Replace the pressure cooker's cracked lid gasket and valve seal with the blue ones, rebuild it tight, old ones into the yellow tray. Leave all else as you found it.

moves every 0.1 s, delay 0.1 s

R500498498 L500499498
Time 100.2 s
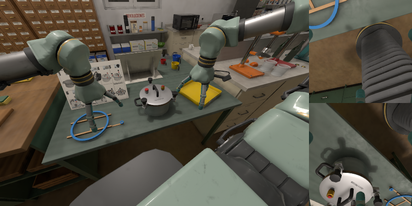C545 R547580345500600500416500446142t500418647i571541647m429541647e599496304 L442582320500600500584500554142t500582647i571459647m429459647e393528270 E468544

hold
R501499498
R503499498500501501500
R505499498
R507499498500501503500e511510498
R509499498500502503500e515514497
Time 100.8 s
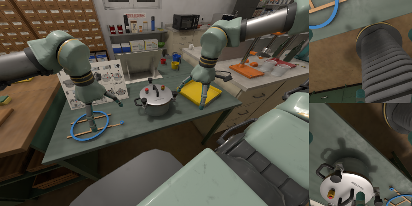C545 R548580345499600500415499447142t500418647i571541647m429541647e600496303 L443582320500600500584500554142t500582647i571459647m429459647e393528270 E468544

R511500497500502504500e519518495
R512501496499502505500e519520495
R512503495499502505500e521523495
R511504495498501506500e522527496
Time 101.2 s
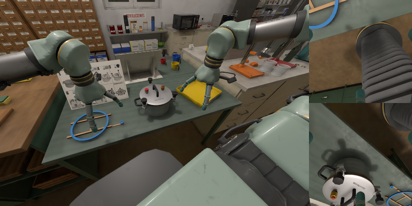C545 R552580344493600499414493449142t500418647i571541647m429541647e608504300 L442582320500600500584500554142t500582647i571459647m429459647e393528270 E468544

R510506495498501507500e521531497
R508508495498500508500e521536498
R505510494497499508500e520539500
R501512494497498508500e518541503
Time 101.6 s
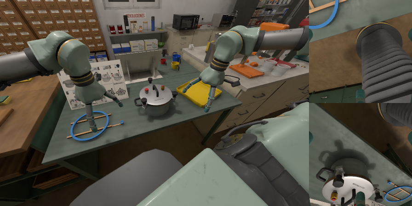C545 R555583343484599496415484450142t500418647i571541647m429541647e616515298 L442582320500600500584500554142t500582647i571459647m429459647e393528270 E468544

R497513495497496508500e515545508
R492513495497495509500e512546510
R488513495497493509500e508549514
R483512496497491509500e503548518
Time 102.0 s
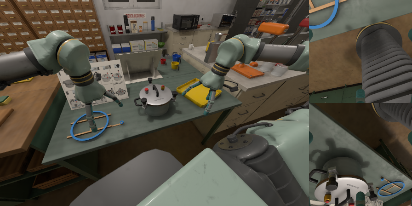C545 R552588342474596491420474446142t500418647i571541647m429541647e621529300 L442582320500600500584500554142t500582647i571459647m429459647e393528270 E468544

R478511496497489508500e497547524
R473509497498487507500e492543528
R470506497498486506500e488541532
R467503498499485505500e482536534
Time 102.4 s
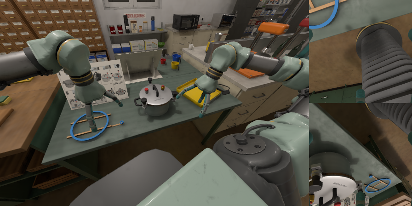C545 R544592341467593484431465437142t500418647i571541647m429541647e619544308 L442582320500600500584500554142t500582647i571459647m429459647e393528270 E468544

R465499499500484504500e477531537
R464496499501483502500e473523538 Le502500501
R464493499503482501500e471517538
R465489499504482500500e467509538
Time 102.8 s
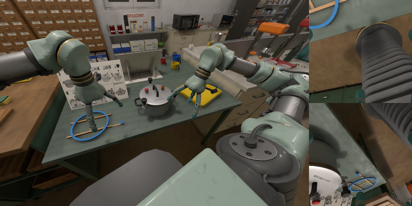C545 R533591341468592479445463425142t500418647i571541647m429541647e612552319 L442582320500600500584500554142t500582647i571459647m429459647e393528270 E468544

R465486499505481498500e464501537 Le501500501
R467483499506483497500e464494534 Le501501501
R470482498507483496500e463488531
R473480498508484495500e465483527
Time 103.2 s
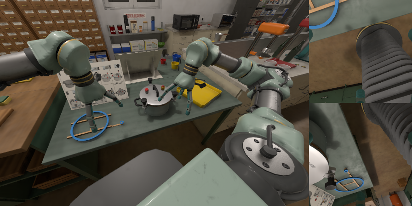C545 R522587341475594478461470413142t500418647i571541647m429541647e600552331 L442582320500600500584500554142t500582647i571459647m429459647e393528270 E468544

R476479498508485494500e466478524
R479478499509487493500e467476521
R481477499509489493500e468475518
R484478499509490493500e472474514
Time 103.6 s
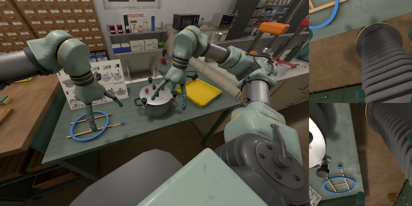C545 R515580341485598485474481405142t500418647i571541647m429541647e589544338 L443582320500600500584500554142t500582647i571459647m429459647e393528270 E468544

R487479498508492493500e474475511
R489480498508493493500e477474508
R491481498508494494500e480475505
R493483499507495495500
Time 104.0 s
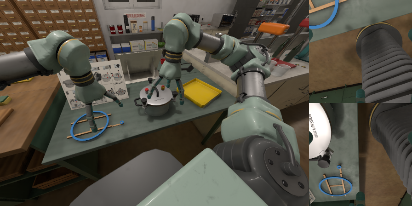C545 R511574341494600493482492402142t500418647i571541647m429541647e582535341 L443582320500600500584500554142t500582647i571459647m429459647e393528270 E468544

R495486499506496495500
R496488498505497496500
R497491498504498497500
R498493498502498498500
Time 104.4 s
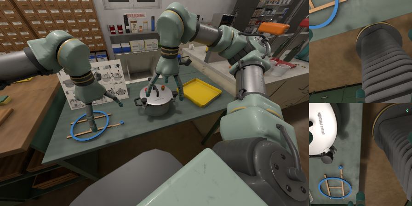C545 R510570342499600499485498401142t500418647i571541647m429541647e579531341 L443582320500600500584500554142t500582647i571459647m429459647e393528270 E468544

hold
R499497499
hold
hold
hold
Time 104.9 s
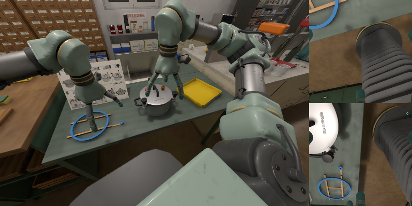C545 R510569342500600500487500401142t500418647i571541647m429541647e577529341 L443582320500600500584500554142t500582647i571459647m429459647e393528270 E468544

hold
R499498497
R499497496
hold
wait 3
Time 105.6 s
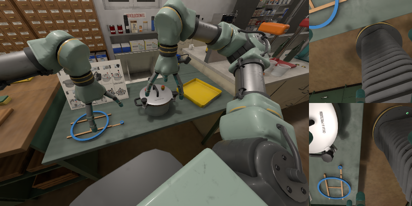C545 R509569341500600500487500401142t500418647i571541647m429541647e577529341 L443582320500600500584500554142t500582647i571459647m429459647e393528270 E468544

B504495497
B510486492
B518474485
B524464479
L504500505 B531455474
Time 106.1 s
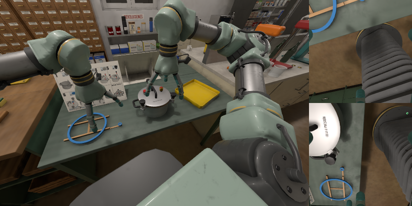C544 R510568342500600500487500401142t500418647i571541647m429541647e578529344 L443582321501600501584499554142t500582647i571459647m429459647e395528272 E468544

R504501503 B535449471
B538444468
B539442466
B539442466
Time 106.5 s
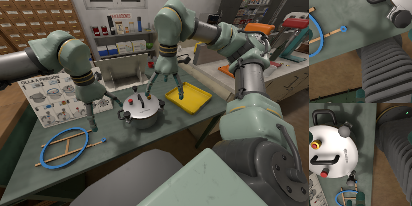C545 R510569341500600499487499401142t500418647i571541647m429541647e580529344 L443582320500600500584500554142t500582647i571459647m429459647e396528274 E468544

B537445468
B535449471
B531455474
B525464479
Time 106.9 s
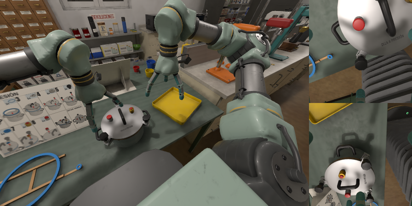C545 R510569341500600499487499401142t500418647i571541647m429541647e577529340 L443582319500600500584500554142t500582647i571459647m429459647e393528269 E468544

B518474485
B510485491
hold
hold
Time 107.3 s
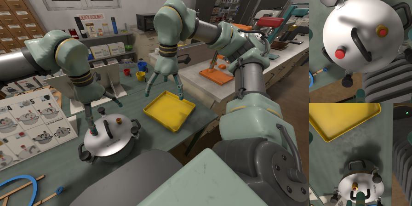C545 R509569340500600499487499401142t500418647i571541647m429541647e576528340 L442582318500600500584500554142t500582647i571459647m429459647e392528267 E468544

hold
hold
hold
hold
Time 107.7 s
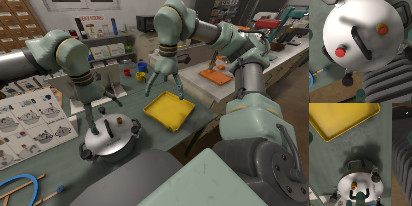C545 R510568341500600500487500401142t500418647i571541647m429541647e577529342 L443582320500600500584500554142t500582647i571459647m429459647e394528271 E468544

hold
hold
hold
hold
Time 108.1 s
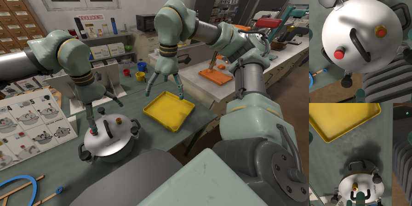C545 R509569341500600499487499401142t500418647i571541647m429541647e577529341 L443582320500600500584500554142t500582647i571459647m429459647e393528269 E468544

hold
hold
E501500
E516499
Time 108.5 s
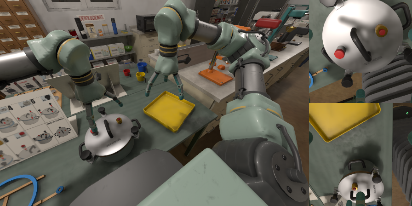C545 R510569341500600500487500401142t500418647i571541647m429541647e577529341 L443582320500600500584500554142t500582647i571459647m429459647e393528270 E468544

E545497
E578495
E603494
E608494
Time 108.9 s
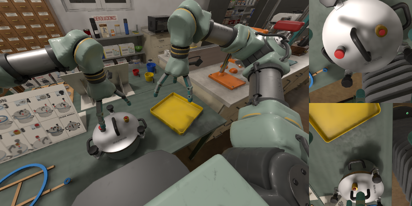C544 R530569337500600500469500405142t500418647i571541647m429541647e596529325 L460582328500600500593500538142t500582647i571459647m429459647e402528288 E478544

E592495
E560496
hold
hold
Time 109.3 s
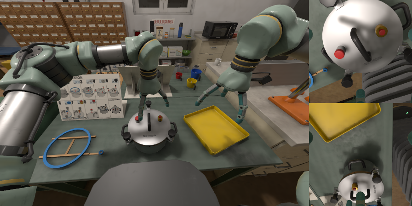C543 R566569319500600500438499422142t500418647i571541647m429541647e624529284 L498582335500600500600500503142t500582647i571459647m429459647e429529317 E499542

hold
hold
hold
hold
R493501498500503500500t500505500i496498500m504498500 L498499502500505500500t500495500i495503500m505503500
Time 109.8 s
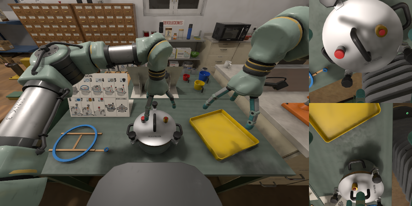C543 R568569317500600500436499423142t500418647i571541647m429541647e625530281 L500582335500600500600500500142t500582647i571459647m429459647e432529319 E500542

R485505496500507500500t500512500i490494500m510494500 L498499507500512500500t500488500i489506500m511506500
R470513494500516500500i490494500m510494500 L498500515500525500500t500488500i490506500m510506500
R458520492500525500500t500510499i491495499m509495499 L499502522500537500500t500490500i491505500m509505500
R447525490500534500500t500506500i491495500m509495500 L498503527500548500500t500494500i491506500m509506500
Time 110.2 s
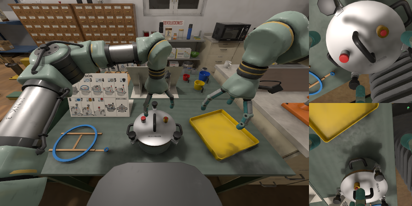C543 R562572316500600500428500431125t500429647i561535647m439535647e623531284 L500583338500600500599500483124t500570647i561465647m439465647e432528319 E500542

R442528489500540500500t500506500i490495500m510495500 L498504529500554499500t500495500i490506500m510506500
R439529488500543500500t500505500i490494500m510494500 L498504528500558499500t500495500i490506500m510505500
R439529488500544500500t500506500i490494500m510494500 L498505528500559499500t500494500i490505500m510505500
R441528488500541500500t500507500i490494500m510494500 L499507527501559500500t500493500i490505500m510506500
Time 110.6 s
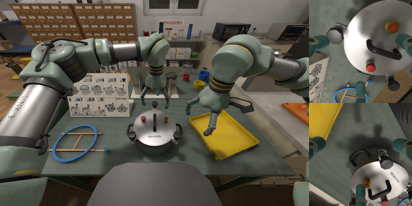C543 R541583312500600500403500475100t500438647i549528647m451528647e608539303 L500585349500600499564499423100t500563647i549472647m451472647e436526318 E500542

R446526489500536501500t500508500i490494500m510494500 L499509527501558500500t500492500i490506500m510506500
R457520491500527501500t500508500i490494500m510494500 L499511525501556500500t500491500i490506500m510506500
R470514493500519501500t500509500i490494500m510494500 L498513523500551500500t500491500i490506500m510506500
R483507496t500509500i490494500m510494500 L499513516500540500500t500491500i489506500m511506500
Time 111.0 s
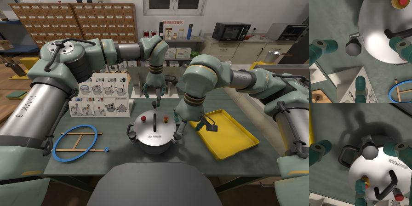C543 R526591309500600500401500510076t500447647i537521647m463521647e594548313 L500589358500600500505500400076t500552647i537479647m463479647e441527319 E500542

Rt500509500i490495500m510495500 L499511509500528500500t500491500i491505500m509505500
Rt500512500i495497500m505497500 L499507502t500488500i495503500m505503500
Rt500512500i496498500m504498500 Lt500488500i497502500m503502500
Rt500512500 L500500498501502499500
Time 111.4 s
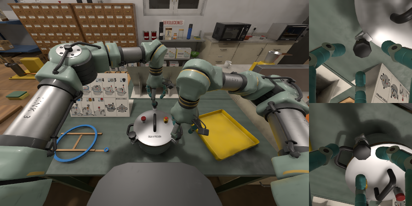C543 R524592309500600500401500514057t500459647i529517647m471517647e592549314 L499592361500600500481499402056t500541647i529483647m471483647e442528319 E500542

Rt500511497i484490494m516490494 Lt500488497i483510494m517510494
Rt500503500i499499500m501499500 Lt500496500i499500500m501501500
Rt500501500 L499499499t500498500m498499500
hold
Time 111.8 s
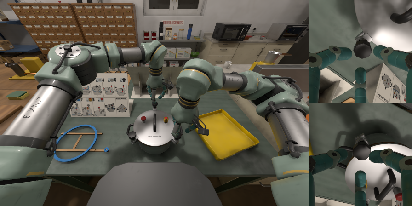C543 R524592309500600500401500514038t500469646i522512645m478512645e592549314 L500592361500600500479500402037t500531646i522487645m479488645e442529320 E500542

Li504498501
Ri502501500m498501500 L498498498
R500499499 L498498497
hold
